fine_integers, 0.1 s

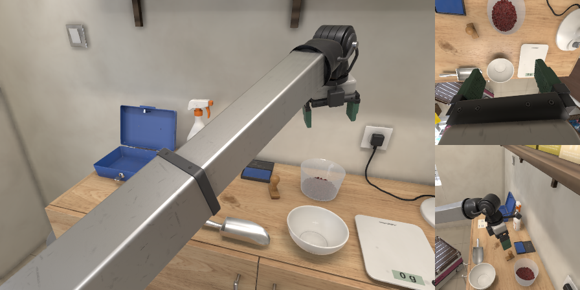R 258 -1039 317, 7 -27 -96, -52 -83 19, 94. Camera -162 -505 551, 79 -41 -45, -46 -89 -1
25770,-103899,31746,27857,-7659,2124,9400

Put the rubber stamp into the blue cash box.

27807,-102715,29439,26615,-9422,2656,9400
